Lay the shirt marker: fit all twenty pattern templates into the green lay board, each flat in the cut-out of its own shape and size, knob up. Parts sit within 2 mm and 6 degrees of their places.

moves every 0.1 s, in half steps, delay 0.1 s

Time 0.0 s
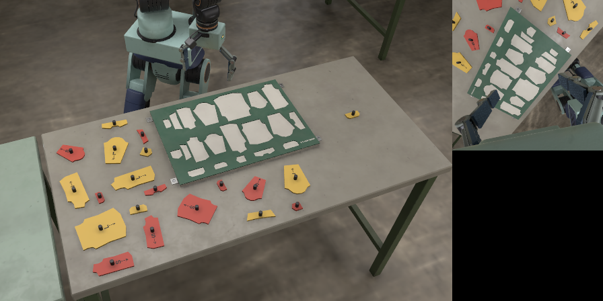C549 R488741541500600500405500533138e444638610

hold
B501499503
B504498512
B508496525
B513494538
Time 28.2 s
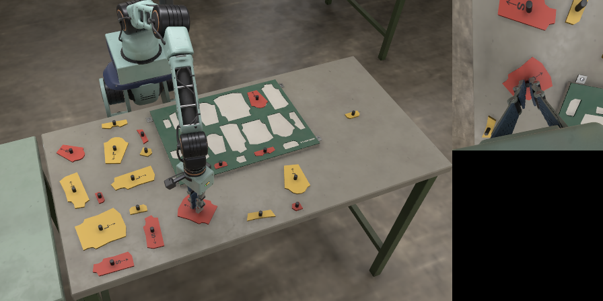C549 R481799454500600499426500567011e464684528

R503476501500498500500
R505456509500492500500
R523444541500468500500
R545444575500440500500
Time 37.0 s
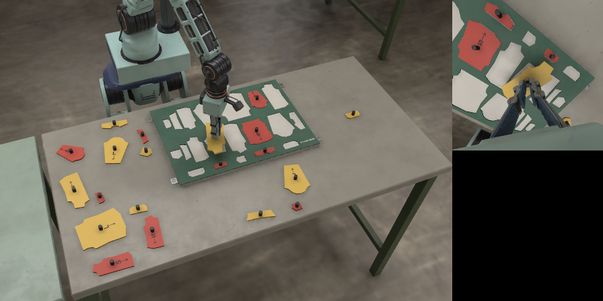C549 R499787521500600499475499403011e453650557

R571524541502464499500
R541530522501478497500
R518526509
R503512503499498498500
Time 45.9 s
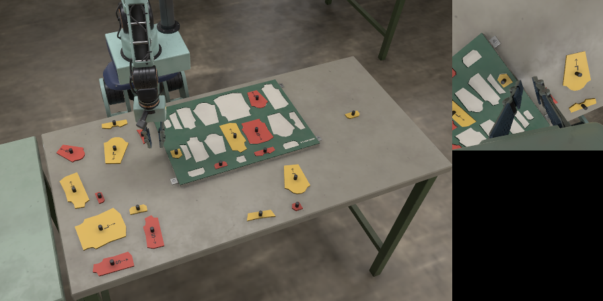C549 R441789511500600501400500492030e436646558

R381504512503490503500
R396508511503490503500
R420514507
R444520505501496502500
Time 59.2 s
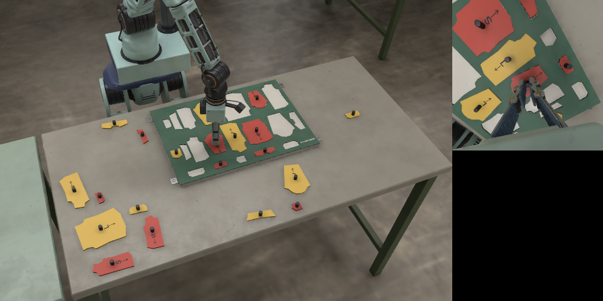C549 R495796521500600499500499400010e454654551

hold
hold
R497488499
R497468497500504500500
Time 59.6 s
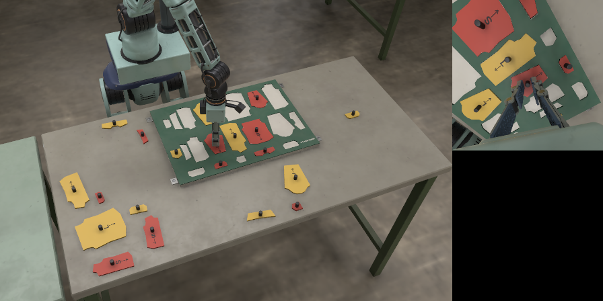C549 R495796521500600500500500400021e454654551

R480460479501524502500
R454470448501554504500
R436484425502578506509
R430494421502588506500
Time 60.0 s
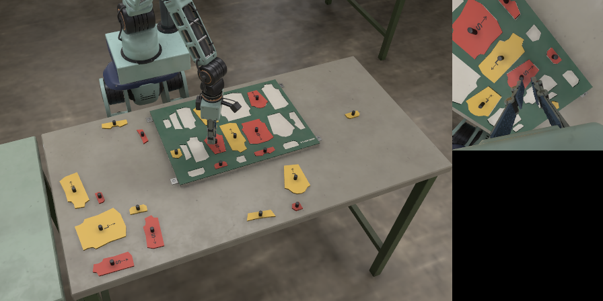C549 R490789516499600500480500402021e450651553

R431498423504592505500
R434500426504590505500
R438500426504590505500
R445502428504592505500
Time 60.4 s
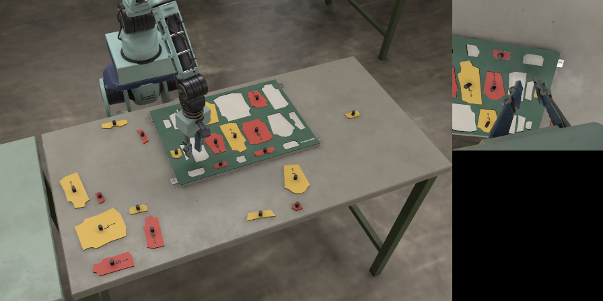C549 R475788500496600505424500435030e448654548

R452502428505592502500
R455500427504590501500
R460500423504590501500
R465500419506590500500
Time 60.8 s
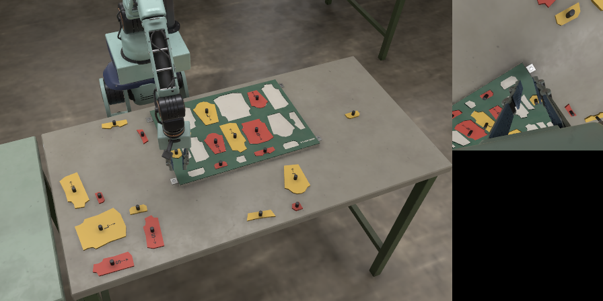C549 R464788484500599511400500499030e447660540

R472502412506590498500
R473500405503590497500
R471500398503590497500
R471502392502590495500
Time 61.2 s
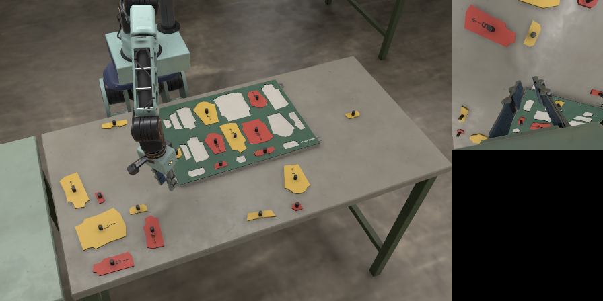C549 R457788465509599512422500563030e445670529

R472504389501586496500
R472508395501578496500
R477512415499562496500
R483518440497542497500
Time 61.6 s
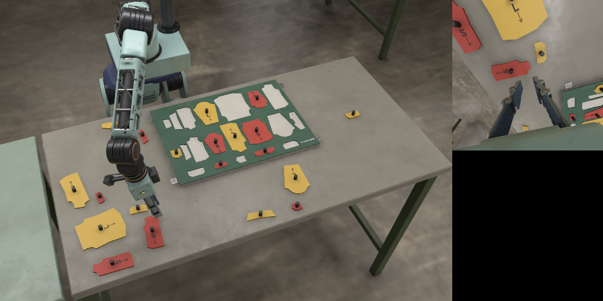C549 R450789442518598506474499597030e441685519

R491514467497522499500
R495508487
R499502496498502501500
hold
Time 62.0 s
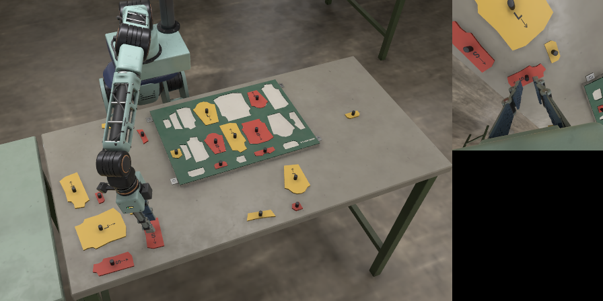C549 R447792434520598501495500600030e439693515

hold
hold
R500510500
R500520500
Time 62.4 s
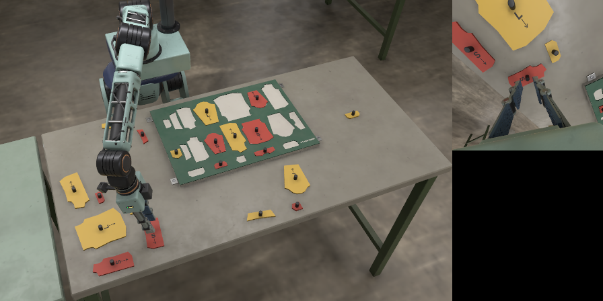C549 R447792434520598501495500600030e439692515

R500526500
R500526500
R501520502
R500512500500500500470
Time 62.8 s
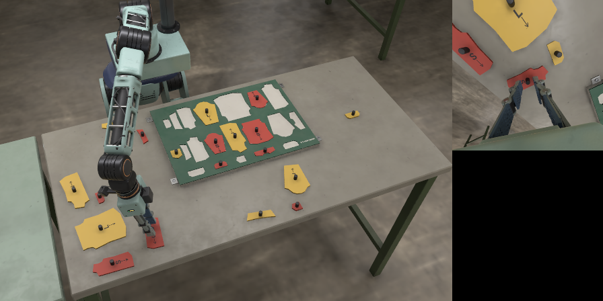C549 R447797434520598501495500600030e439695514

R500504500
hold
hold
hold
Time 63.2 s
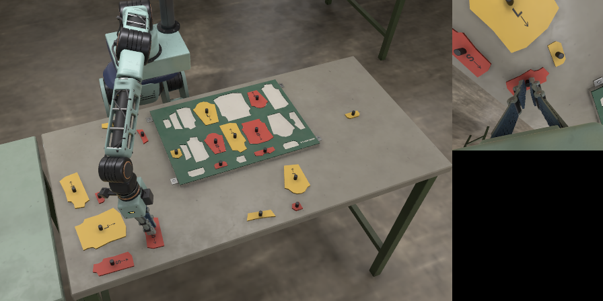C549 R447798434520598501495500600011e439696514

hold
R500496500
R500480500
R503462508500496500500
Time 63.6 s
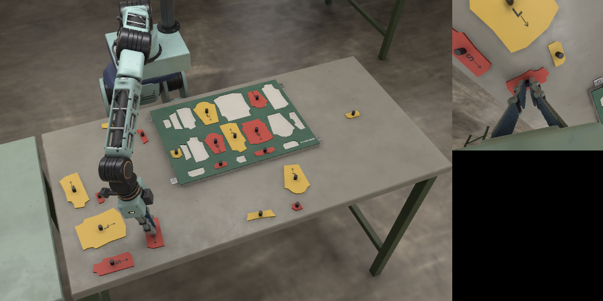C549 R447798434520598501495500600011e439695514

R510450541500478500500
R520448576500458500500
R524460604502442499500
R524480619503434501500
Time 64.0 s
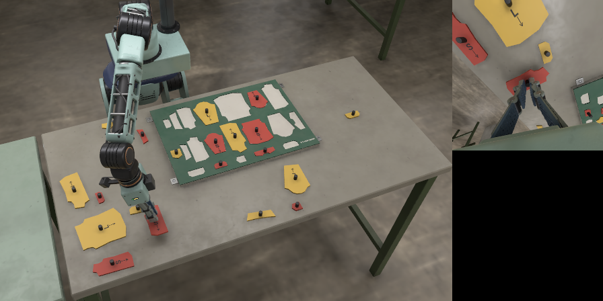C549 R450788442520598503479502598011e440683520

R521494626503428501500
R519496629503424501500
R514498626504424501500
R510500626504422501500
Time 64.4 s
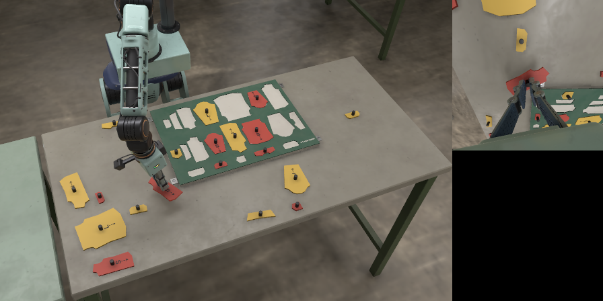C549 R455786468515598512433501574011e442667532

R508500626502418499500
R506500625502416499500
R502500620503414501500
R503500611503416501500
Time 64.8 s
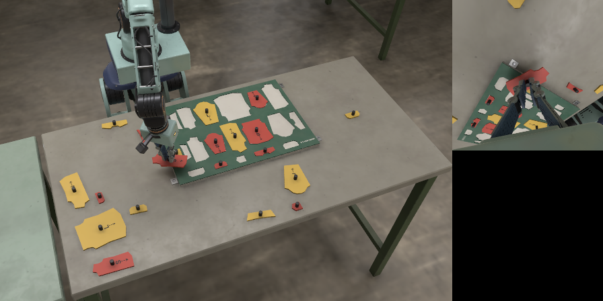C549 R457786496505598519403501523011e442656544

R503500605501416502500
R503500601501414502500
R507500593503416501500
R511500585502416499500
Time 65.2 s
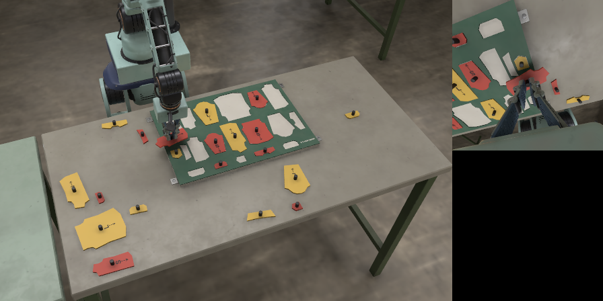C549 R458786519491598518408499460011e443648556

R515498579502416499500
R519498578503416501500
R526500574501416502500
R530504568500418500500
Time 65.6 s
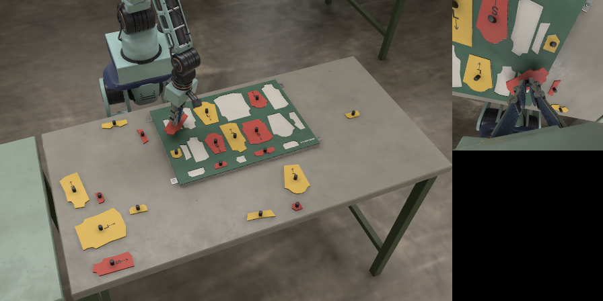C549 R461786537482598510451499413011e444643566

R532512563502424499500
R530522551502440499500
R522530533502460499500
R512532517502480499500
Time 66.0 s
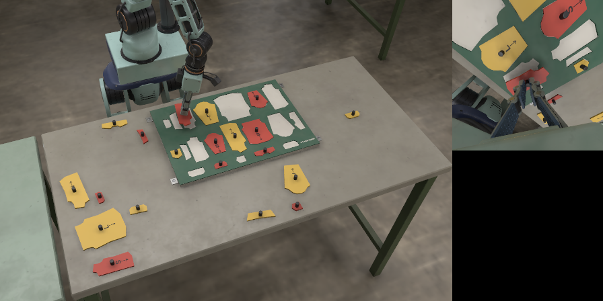C549 R468788550479598498504499400011e448642572

R505520507502492499500
hold
hold
hold
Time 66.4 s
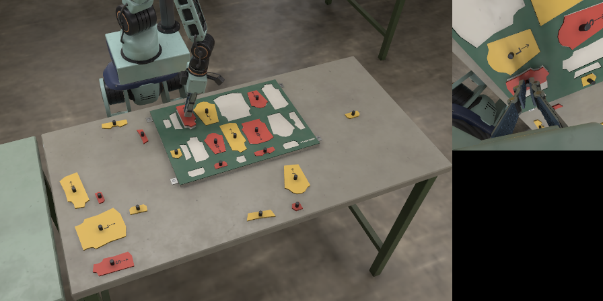C549 R470793552479598497514500401011e452644570

R499504498500502500500
R500508500
R500510500
R500508500
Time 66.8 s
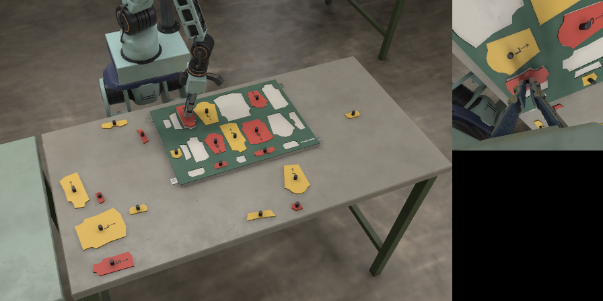C549 R470794552479598497514500401011e453645569

R500508500
R500508500
R500506500
hold
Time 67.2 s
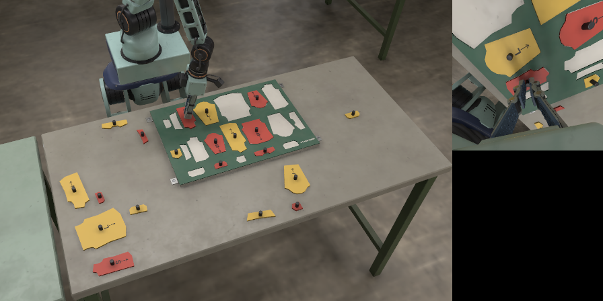C549 R470795552479598497514500401011e454646568

hold
R500500500500500500510
R500500500500500500509
hold
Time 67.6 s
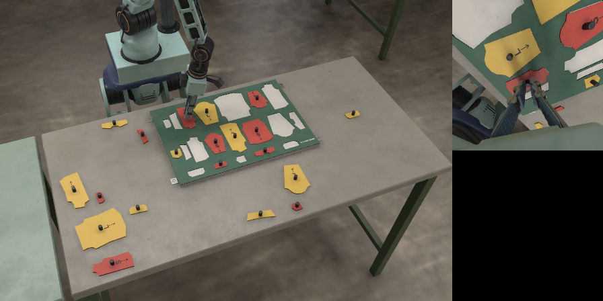C549 R470796552479598497514500401018e455646568

hold
R500490500
R499472498500502500500
R482464479499518498500
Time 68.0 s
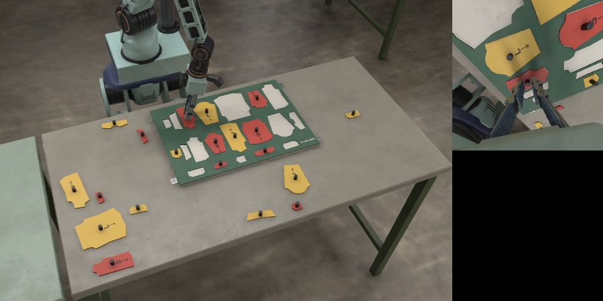C549 R470794552479598497513500401020e454645569

R458470445501546496500
R436482419500564494510
R425494407500570494500
R420498405498572494500
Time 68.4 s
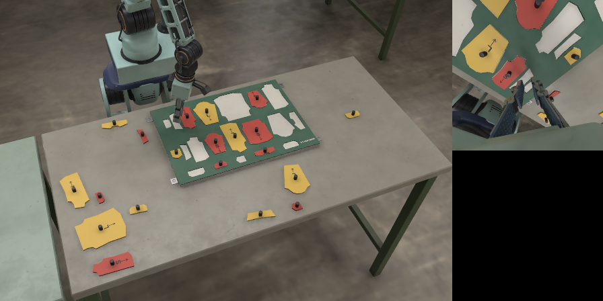C549 R459788539483599504478500402025e444642569

R418500406496568495500
R416500406494566496500
R415500407495566498500
R413500408495566498500
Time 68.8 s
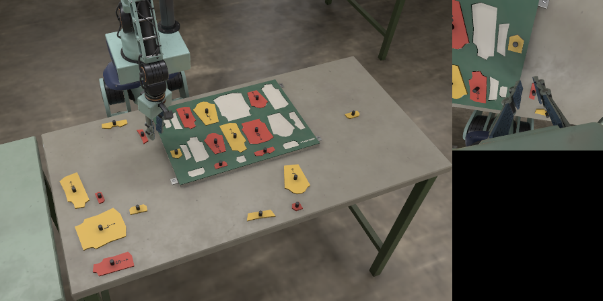C549 R441788519491599509432500426030e436645560

R412500412495564498500
R410500413493564498500
R408502413492566501500
R407502416492566501500
